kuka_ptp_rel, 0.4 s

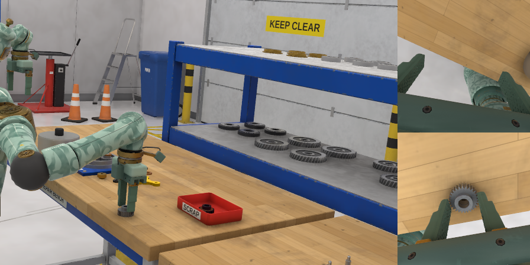R joints 123 123 -89 119 -142 137 -41, 257 -567 29, 0 1 -100, -24 -97 -1, 40. L joints 147 56 -107 94 164 -135 88, 510 337 198, 0 1 -100, 0 -100 -1, 110. Torso joints 177. Base. Camera -782 -1636 537, 76 62 -19, 64 -76 9

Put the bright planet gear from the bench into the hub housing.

R: PTP_REL {A1 -0.04, A2 -0.03, A3 0.03, A4 0.09, A5 0.02, A6 0.07, A7 0.08}
R: GRIP(0.3)
